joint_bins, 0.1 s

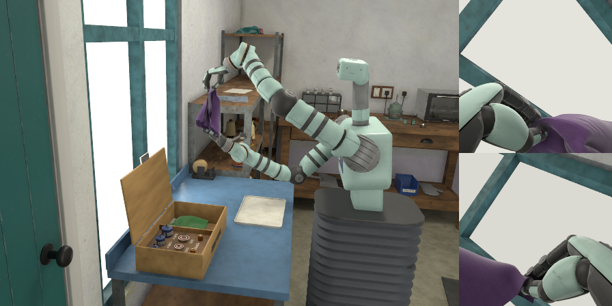R joints 46 -3 1 81 155 -4 -55, 671 -57 365, 46 75 47, 76 -61 22, 0, tips 13 34 105, 18 42 105, 5 38 105. L joints 123 30 -60 50 97 -98 67, 633 11 545, 26 -1 -97, -95 15 -26, 0, tips 12 -37 102, 16 -48 104, 4 -46 104. Torso joints 250. Base. Camera 290 1589 758, 16 -95 -28, -98 -17 3

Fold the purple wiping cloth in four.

129 141 118 134 129 139 130 0 128 128 128 128 128 128 128 128 128 126 131 129 131 129 129 129 0 128 128 128 128 128 128 128 128 128 128 128 128 128
